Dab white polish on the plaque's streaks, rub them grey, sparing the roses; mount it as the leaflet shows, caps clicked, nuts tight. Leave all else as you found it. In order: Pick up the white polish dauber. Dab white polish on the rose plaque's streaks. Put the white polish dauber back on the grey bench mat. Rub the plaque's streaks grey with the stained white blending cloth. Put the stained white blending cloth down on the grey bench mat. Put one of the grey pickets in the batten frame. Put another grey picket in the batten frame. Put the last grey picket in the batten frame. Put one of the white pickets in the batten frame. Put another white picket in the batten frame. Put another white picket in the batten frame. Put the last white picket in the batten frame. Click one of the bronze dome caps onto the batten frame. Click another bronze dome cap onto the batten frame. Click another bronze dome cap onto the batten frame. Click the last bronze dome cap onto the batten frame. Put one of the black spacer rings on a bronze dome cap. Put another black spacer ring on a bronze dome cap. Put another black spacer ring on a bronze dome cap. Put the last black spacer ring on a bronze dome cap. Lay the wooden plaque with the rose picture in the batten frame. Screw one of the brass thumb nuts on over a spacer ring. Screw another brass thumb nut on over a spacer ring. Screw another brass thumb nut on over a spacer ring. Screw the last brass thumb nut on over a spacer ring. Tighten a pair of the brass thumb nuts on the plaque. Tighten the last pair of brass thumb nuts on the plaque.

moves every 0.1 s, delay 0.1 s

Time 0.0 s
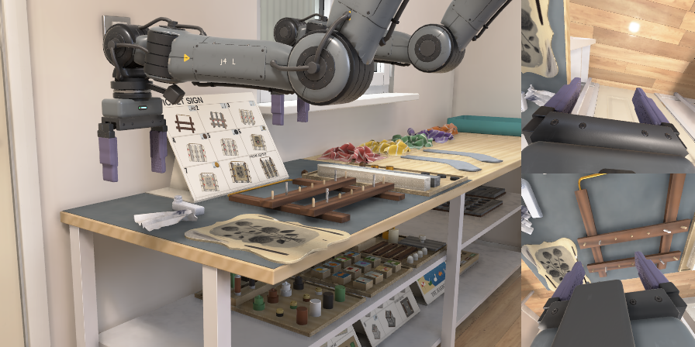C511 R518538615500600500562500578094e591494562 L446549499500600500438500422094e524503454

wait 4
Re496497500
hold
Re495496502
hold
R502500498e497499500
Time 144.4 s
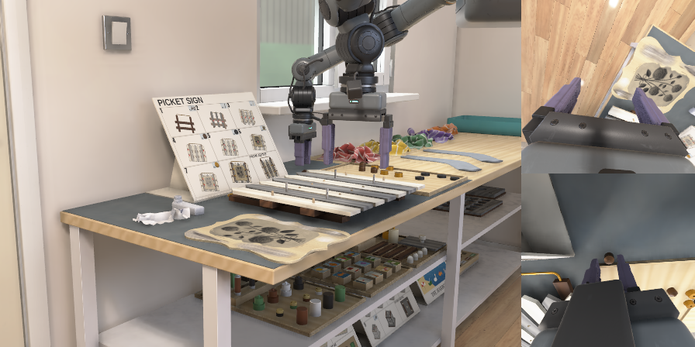C511 R533581714500600500553500585033e596475705 L544548517500600500409500540094e550444453

hold
R500504500
R500509500
R500514500
R500515500
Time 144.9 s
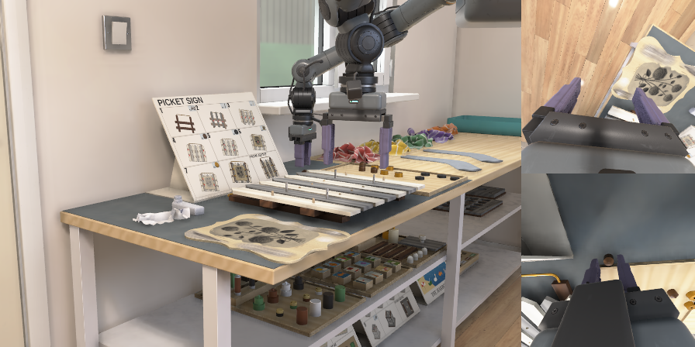C511 R533583714501600500553500585033e595476705 L544548517500600500409500540094e550444453

R501514500
R501511500
R500507500
R500503500
R500501500
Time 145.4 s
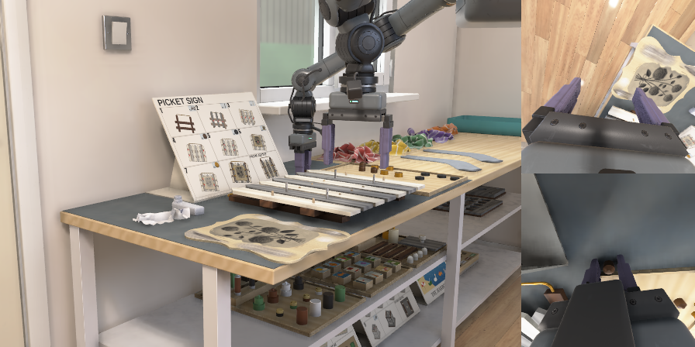C511 R534590714500600500553500585033e593479701 L544548517500600500409500540094e550444453

hold
R500500500500500501476
hold
hold
hold
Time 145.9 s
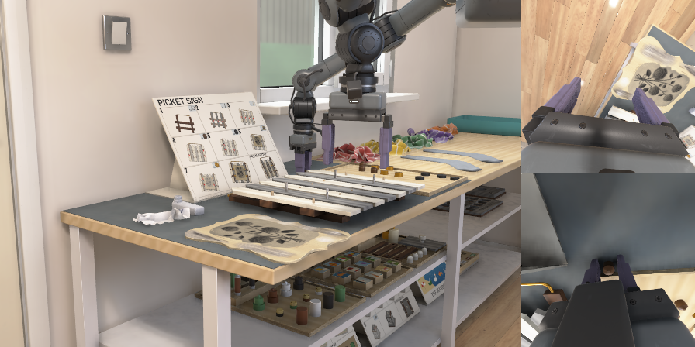C511 R534590714500600500553500585033e594479702 L544548517500600500409500540094e550444453

hold
R500500500
hold
hold
hold
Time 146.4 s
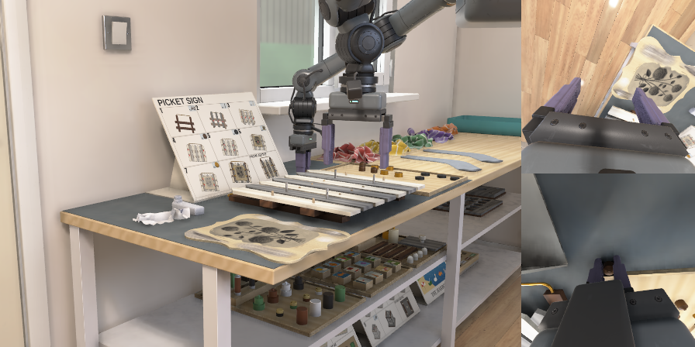C511 R534590714500600500553500585021e594479702 L544548517500600500409500540094e550444453

hold
R500492500
R500484499
R500474493
R499467482500498500500
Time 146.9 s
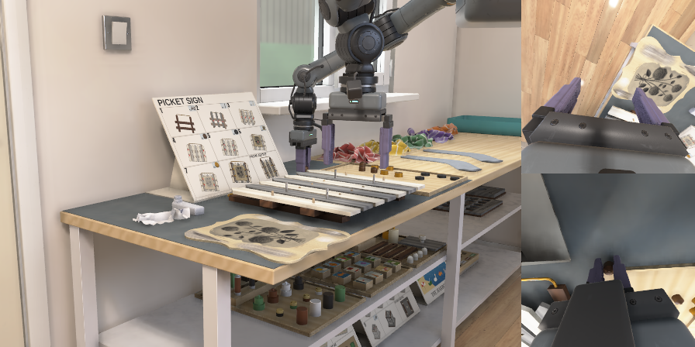C511 R534585714499600500553500585021e595478704 L544548517500600500409500540094e550444453

R498468464500495499500
R498473449500492499500
R497479441500489500500e495495500
R497484438499487500500
R497488437499486499500
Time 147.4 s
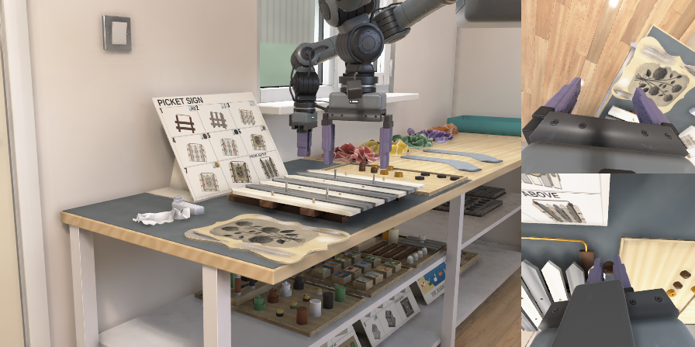C511 R533570689499600501540500592021e598472708 L544548517500600500409500540094e550444453

R497490436500486499500e478500487
R497492436500486500500e471494484
R498493437500486500500e467490481
R498495436499486499500e464490476
R497496436499487500500e462489471
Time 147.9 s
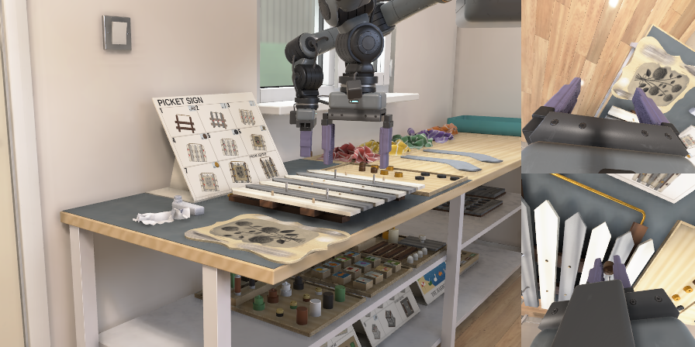C511 R531565654500600500514500599021e585471700 L544548517500600500409500540094e550444453

R497497436500487500500e463493465
R498498437500486500500e467500461
R498499436500486500500e467497456
R498500436500486500500e468495451
R497501436500486500500e474500448
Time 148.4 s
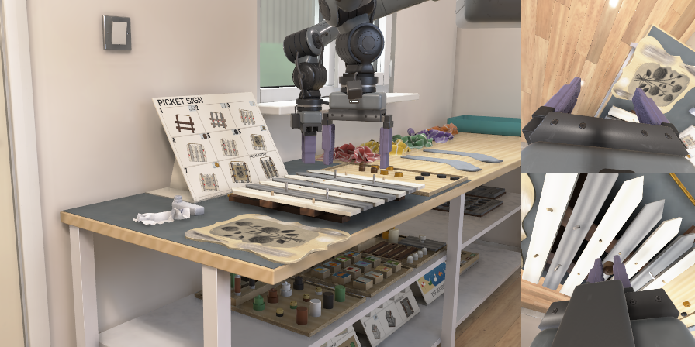C511 R530564619500600500488500599021e565468680 L544548517500600500409500540094e550444453

R497503437500487500500e480505446
R498505438500489500500e484506444
R498507442499490500500e489506447
R498509452499493500500
R499511464
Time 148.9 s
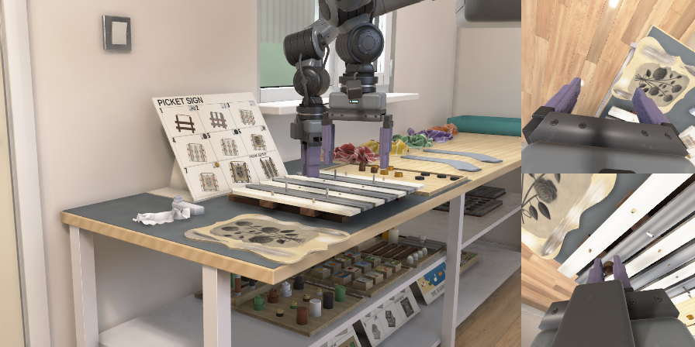C511 R529567585500600500466500594021e555469650 L544548517500600500409500540094e550444453

R499513480
R499514492
R500513498500499500500
R500510500
R500507500
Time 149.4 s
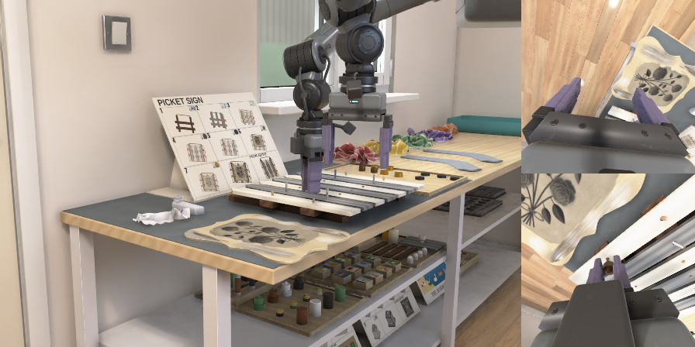C511 R528574577500600500465500594021e555474638 L544548517500600500409500540094e550444453

R500504500
R500502500
R500501500
hold
hold
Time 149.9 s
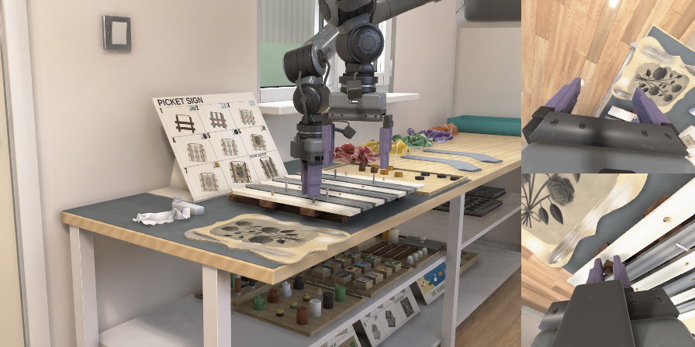C511 R529576577500600500465500594021e556475637 L544548517500600500409500540094e550444453

R500500500
R500501499
R501501499
R501502499
R500504500
R500505500
R500505500
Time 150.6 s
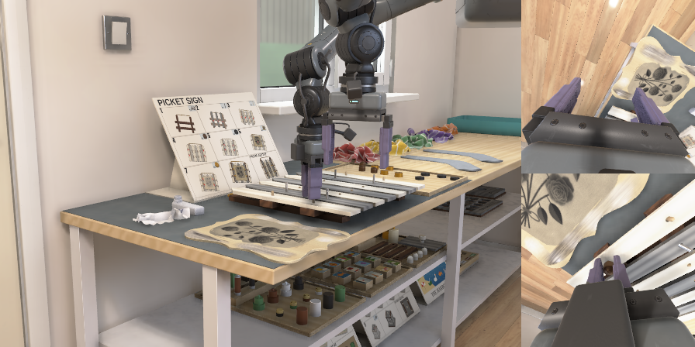C511 R529577577500600500465500594021e556476637 L544548517500600500409500540094e550444453

R500505500
R501506500
R501506500
R500505500
R500505500
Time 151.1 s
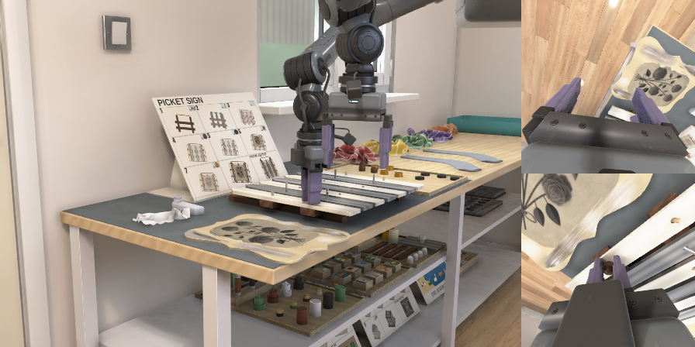C511 R529579577500600500465500594021e557477636 L544548517500600500409500540094e550444453

R501507500
R501500500
hold
hold
hold
hold
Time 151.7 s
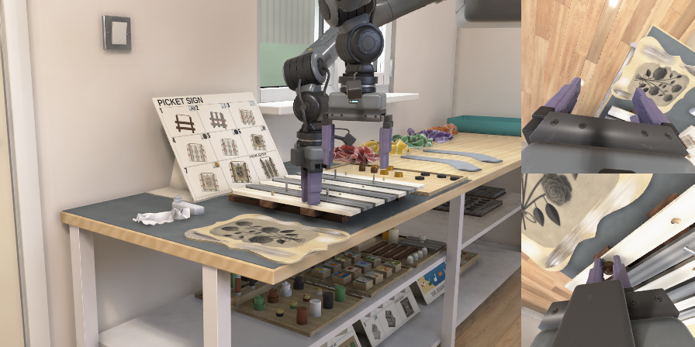C511 R529580577500600500465500594021e557477636 L544548517500600500409500540094e550444453

hold
R501500500500500500510
R501500500500500500509
hold
hold
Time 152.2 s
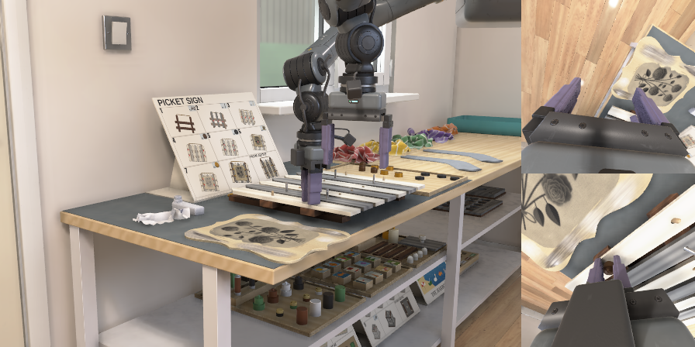C511 R529580577500600500465500594025e557477636 L544548517500600500409500540094e550444453

R499499501
hold
hold
hold
hold
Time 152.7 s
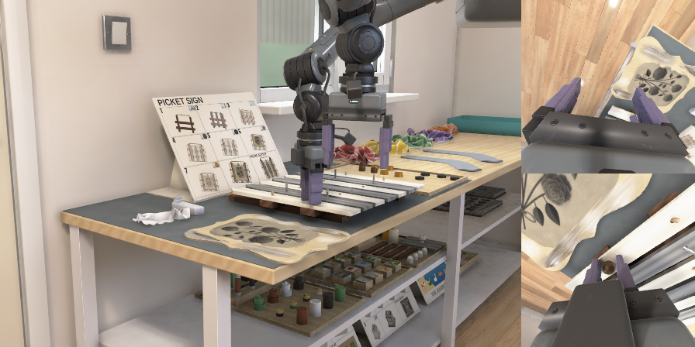C511 R529580577500600500465500594030e557477636 L544548517500600500409500540094e550444453

hold
R500493500
R500485500
R501481503
R504481508500501500503
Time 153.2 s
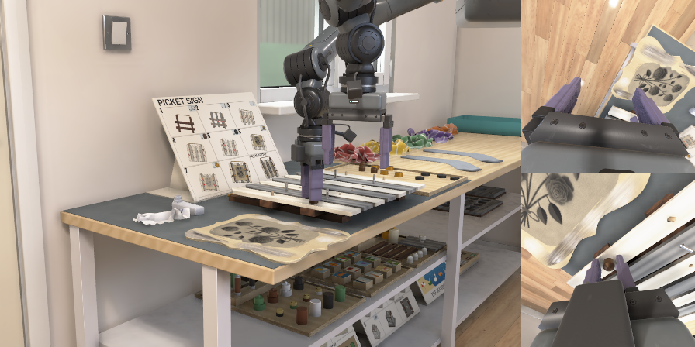C511 R529576577500600500465500594030e556476637 L544548517500600500409500540094e550444453

R509485521
R515490534500502500500
R521493546500506500500e507495550
R524494553500509500500
R525495557500510499500
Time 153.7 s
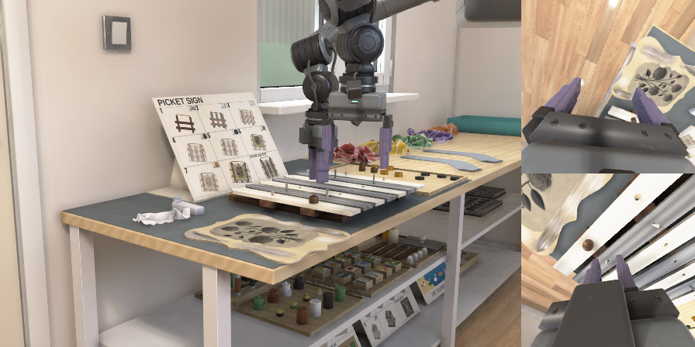C511 R535569591500600500469500595033e557472656 L544548517500600500409500540094e550444453

R527497558500512499500
R527498558500513500500e529495556
R527498558500512500500e533492553
R526499558500512500500e538491550
R527500558500512499500
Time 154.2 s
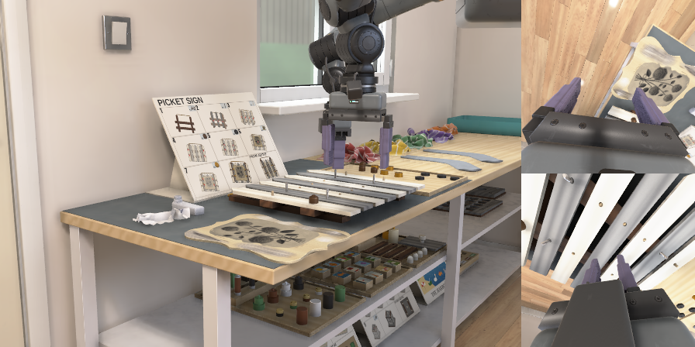C511 R549567623499600500491500600033e572470688 L544548517500600500409500540094e550444453

R526500558500512499500
R526500558500513500500
R526501558500513500500
R527502558500512500500e554482530
R527502558500512500500
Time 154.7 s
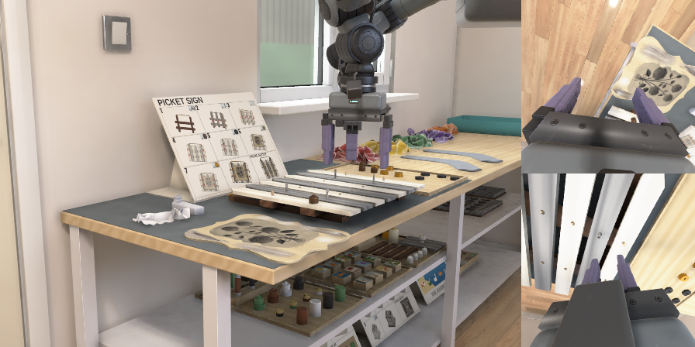C511 R564567656500600500515500599033e599464711 L544548517500600500409500540094e550444453

R526502558500512500500
R526504558500512500500
R526505558500513500500
R526505558500513500500
R526506557500512500500
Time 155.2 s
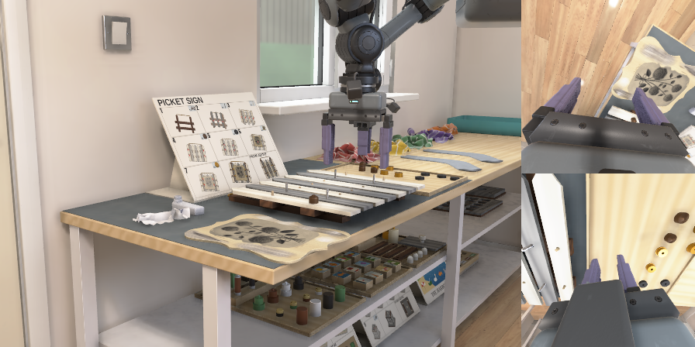C511 R578568688500600500538500592033e629455721 L544548517500600500409500540094e550444453

R524508555501509500500
R522510551501507500500
R517513540500504500500
R513515527500502500500
R506516513
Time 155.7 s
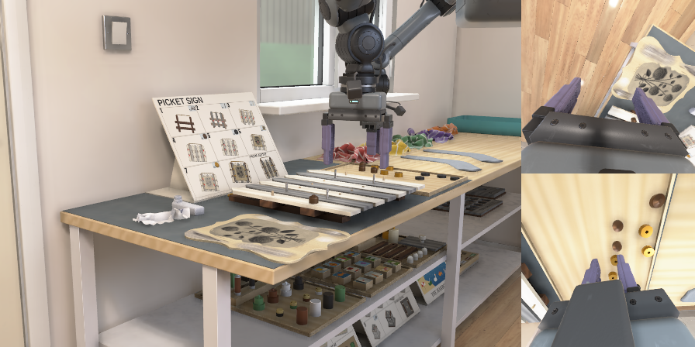C511 R591574716500600500552500585033e643450721 L544548517500600500409500540094e550444453

R502516504
R500510500
hold
hold
hold
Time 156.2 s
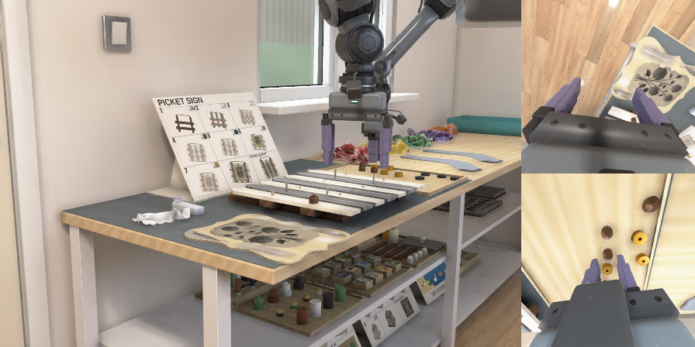C511 R593580720500600500553500585033e641453721 L544548517500600500409500540094e550444453

R499503500500497500500
R499507500500493500500
R499512500500491500500
R498516500500492500500e486505500
R499516500500495500500e486505500
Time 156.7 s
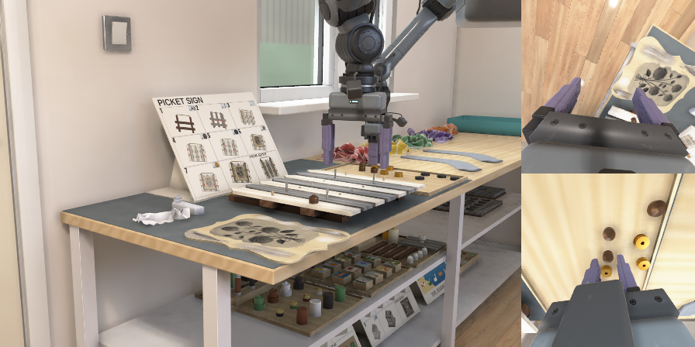C511 R592583720500600500545500589033e639454721 L544548517500600500409500540094e550444453

R498511501e493506499
R501507500
R501504500
hold
hold
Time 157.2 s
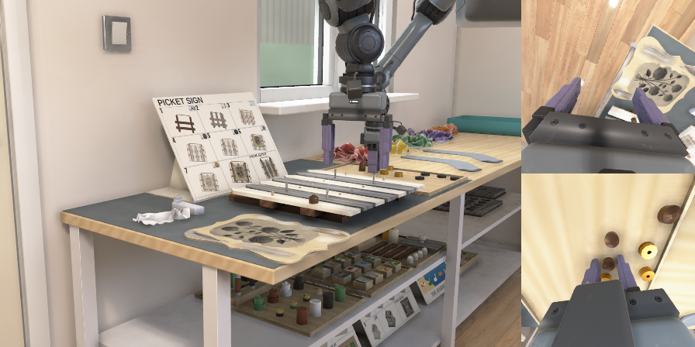C511 R592588720500600500541500591033e635457721 L544548517500600500409500540094e550444453

R501500500500500500476
hold
hold
hold
hold
hold
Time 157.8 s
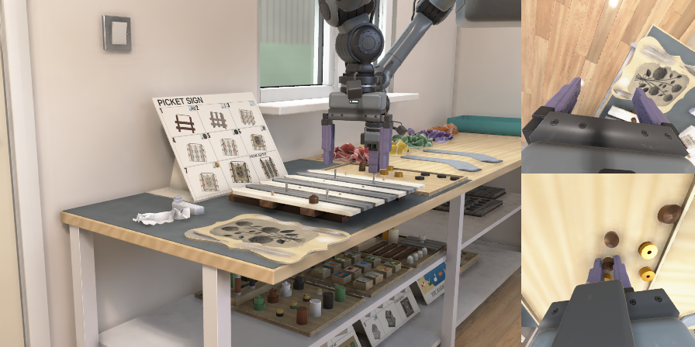C511 R592588720500600500541500591021e635457721 L544548517500600500409500540094e550444453

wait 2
R500492500
R499484499
R495475494
R488469485500499500500
R479471470500497500500
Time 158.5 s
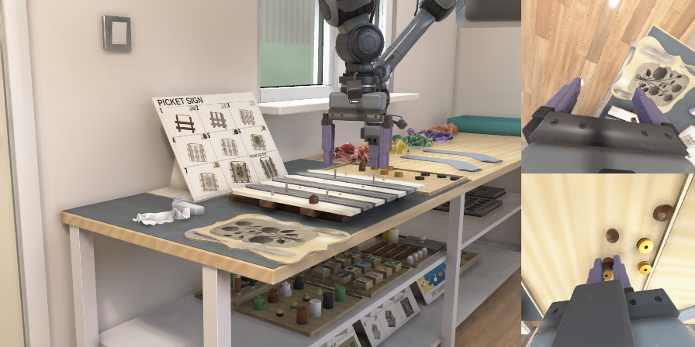C511 R591582719500600500541500591021e638454721 L544548517500600500409500540094e550444453

R471476458500495499500
R466481451500493499500
R464485450500491500500e464507498
R464489449499491500500e457507496
R463490448499491500500
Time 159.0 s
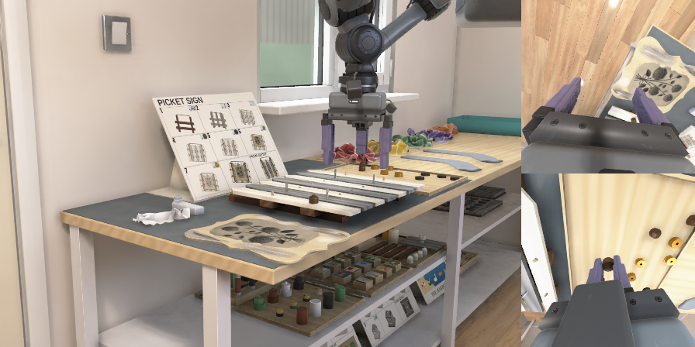C511 R576569696500600500531500595021e629454721 L544548517500600500409500540094e550444453

R464492447500491500500
R464494448500491500500
R464495448500491500500
R464495448500491500500e445510473
R464497448500491500500e446507469
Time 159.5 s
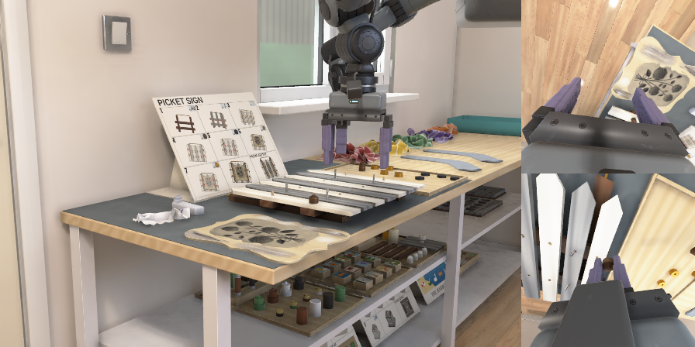C511 R556565668500600500514500599021e602461714 L544548517500600500409500540094e550444453

R464498449500491500500e449507465
R464498448500491500500e453506462
R464499448500491500500e456507457
R463500448500491500500e460506454
R464501448500491500500e463505450
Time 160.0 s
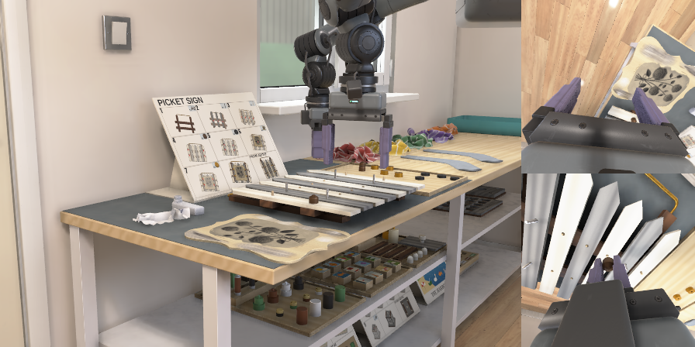C511 R536564639500600500497500600021e574464693 L544548517500600500409500540094e550444453

R464502448500491501500e467502448
R464504448500492501500
R465505450500493500500
R468506453500494500500
R474508462500496501500
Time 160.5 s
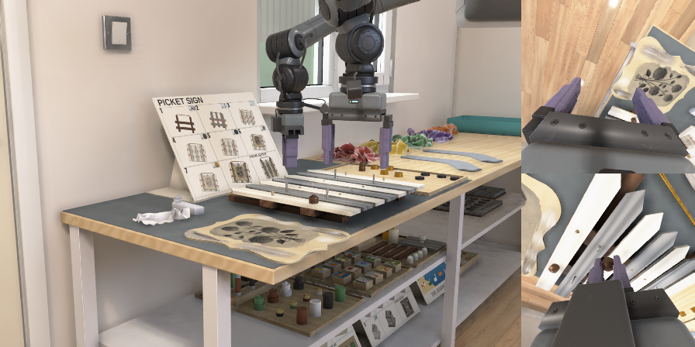C511 R516565610500600500481500598021e557467662 L544548517500600500409500540094e550444453

R480511472
R488513484
R495514493
R499513499
R500510501
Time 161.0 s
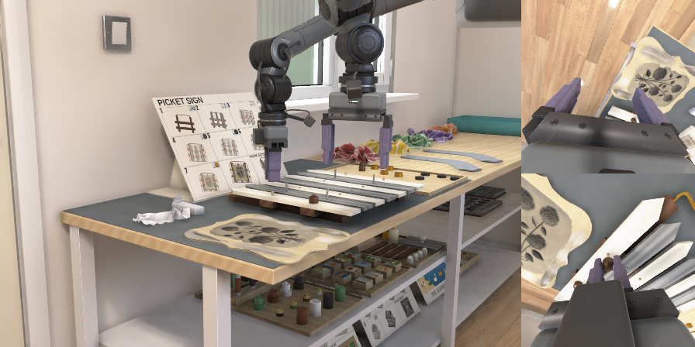C511 R507572596500600500478500597021e554470642 L544548517500600500409500540094e550444453

R500507501
R500505500
hold
R500501500
hold
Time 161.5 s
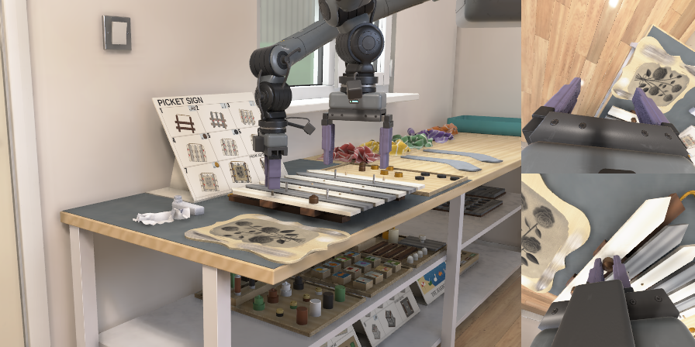C511 R507575597500600500478500597021e555472641 L544548517500600500409500540094e550444453

hold
hold
hold
R500500500
R501502500
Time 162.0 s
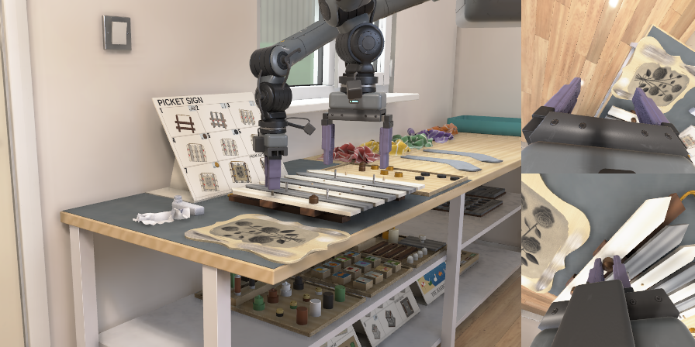C511 R507575597500600500478500597021e555472641 L544548517500600500409500540094e550444453

R501504500
R500505500
R500505499
R500505500
R500505501
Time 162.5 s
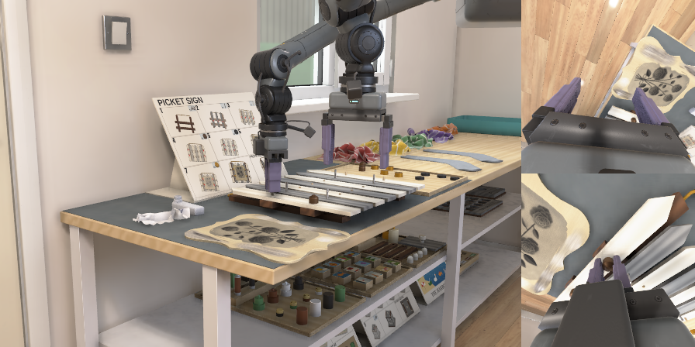C511 R507577596500600500478500597021e555474640 L544548517500600500409500540094e550444453

R500505500
R500505500
R500505500
R500507500
R500507500
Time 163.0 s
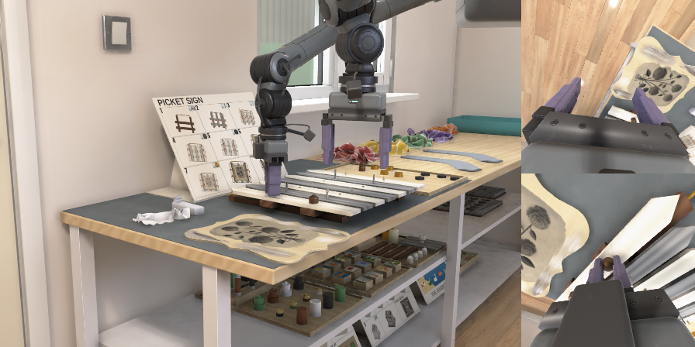C511 R507579596500600500478500597021e556475638 L544548517500600500409500540094e550444453

R500500500
hold
hold
hold
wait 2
R500500500500500500510
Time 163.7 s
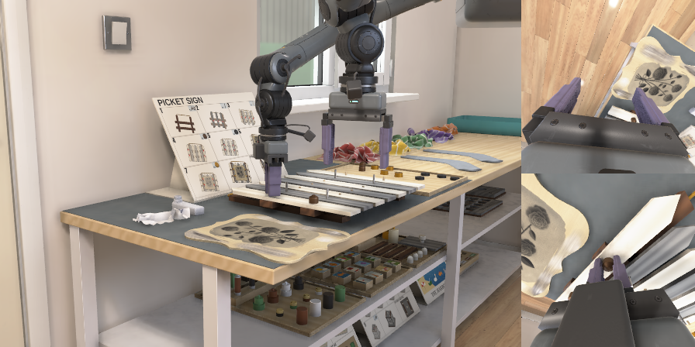C511 R507579596500600500478500597021e556475638 L544548517500600500409500540094e550444453

R500500500500500500509
hold
hold
hold
hold
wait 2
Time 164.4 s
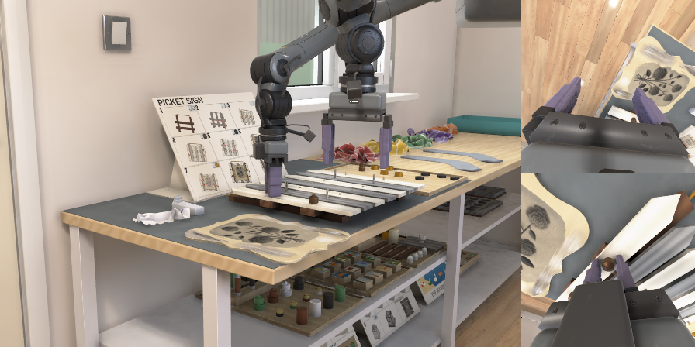C511 R507579596500600500478500597030e556475638 L544548517500600500409500540094e550444453

R500492501
R500485501
R501481503
R504481506500500500503
R511485518
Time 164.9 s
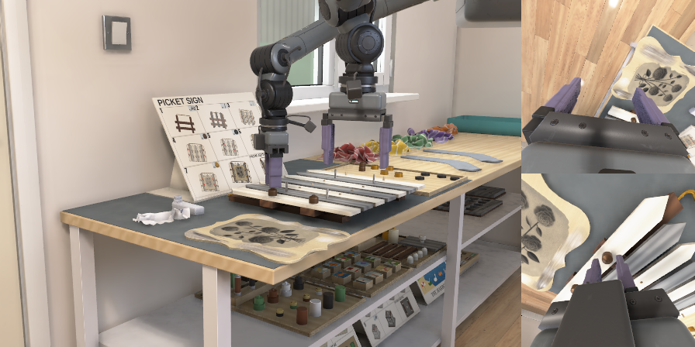C511 R508573597499600500478500597030e555472642 L544548517500600500409500540094e550444453

R518490530500502499500
R524493543500504499500e511495553
R528494549499506500500e517495559
R531495552500508500500e523496559
R532497553500508499500e528497555
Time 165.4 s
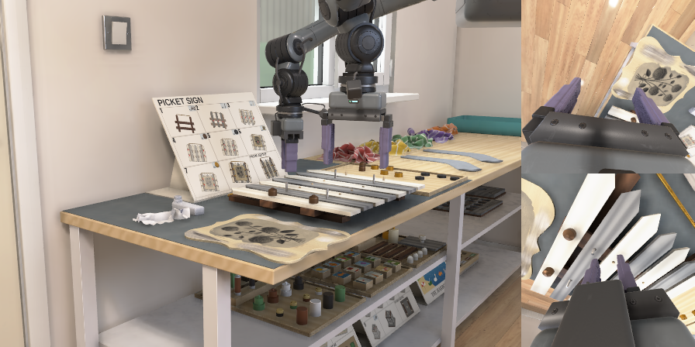C511 R519568618499600500485500599033e560469667 L544548517500600500409500540094e550444453

R531498553500508499500e532496552
R531498554500509500500e535494549
R532499554500509500500e538494545
R532500554500509499500e541492542
R532500554500509499500e543490538
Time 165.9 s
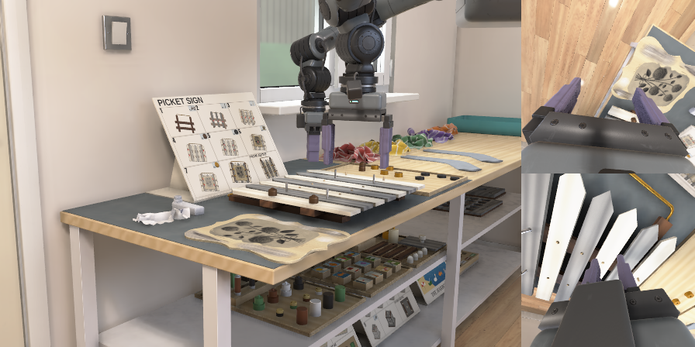C511 R537566648500600500501500600033e578466696 L544548517500600500409500540094e550444453

R531500554500509500500
R531501554500509500500
R532502553500509500500
R532503553500509500500
R532503554500509499500
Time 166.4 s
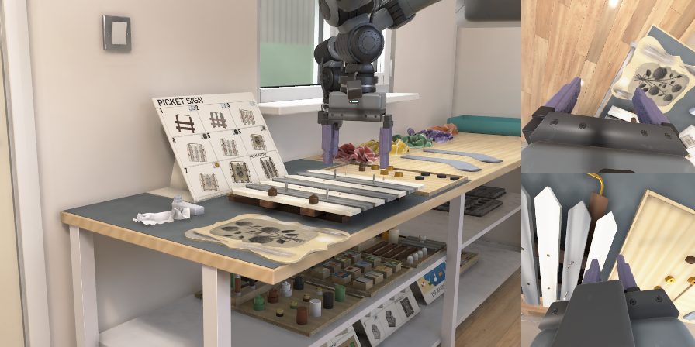C511 R554567678500600500519500598033e604461714 L544548517500600500409500540094e550444453

R531503554500509500500e542486513
R531504553500509500500e540486510
R532505554500509500500e537488507
R532507553500508500500
R529508551500507500500
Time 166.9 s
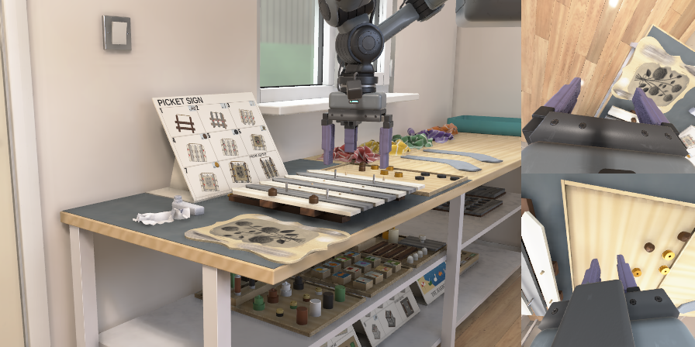C511 R572569708500600500535500594033e627455721 L544548517500600500409500540094e550444453

R527510546500505500500
R521513535500503500500
R514516524
R507517512
R502515503
